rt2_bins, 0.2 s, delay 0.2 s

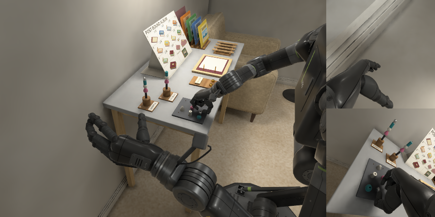R 396 -104 22, 0 0 -100, 97 -24 0, 10, tips 17 29 106, 18 65 108, 6 44 74, -10 40 67, -22 39 60. L 474 362 336, 76 -65 5, -60 -73 -32, 96, tips 15 12 123, 21 -106 124, 4 -106 125, -13 -107 122, -28 -104 102. Base. Camera 221 640 662, 34 -69 -64, -90 -43 -2

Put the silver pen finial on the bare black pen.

0 128 128 123 128 128 128 228 128 128 128 128 128 128 128 128 128 128 128 128 128 128 128 128 128 128 128 128 128 0 128 128 128 128 128 128 128 128 128 128 128 128 128 128 128 128 128 128
